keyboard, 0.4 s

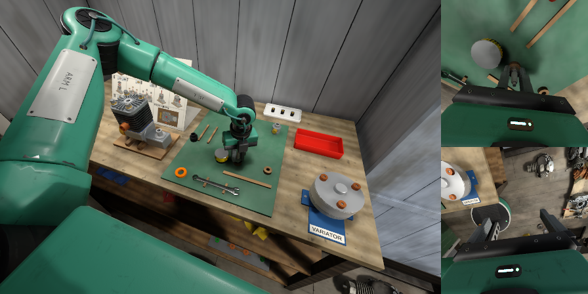R 520 294 81, 0 100 0, 93 0 -37, 110. L 63 506 426, 0 100 0, 98 0 19, 21. Base. Head 22 46. Camera 547, 0 73 69, 100 0 0

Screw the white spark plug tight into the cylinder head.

L> r8 x21
